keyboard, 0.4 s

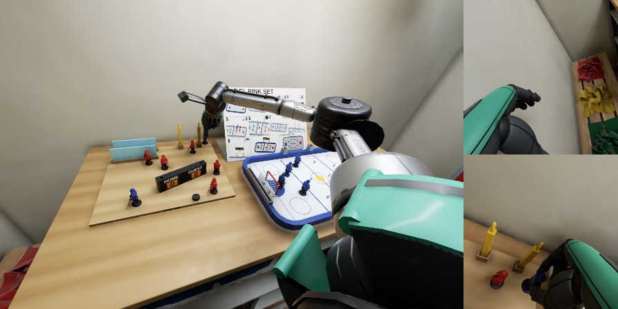R -73 345 636, -9 100 -1, -12 -1 99, 6, tips 15 33 124, 15 64 125, 6 43 69, -10 40 61, -21 40 55. L -504 206 -245, 0 100 0, 71 0 -70, 96, tips 15 12 123, 21 -106 124, 4 -106 125, -13 -107 122, -28 -104 102. Base. Head -46 29. Camera 439, 6 56 83, 99 -10 0

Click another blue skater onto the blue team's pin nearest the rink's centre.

R> d33 r81 s12 q1 x6 middle 0 0 -4 ring 0 0 -3 little -1 0 -2
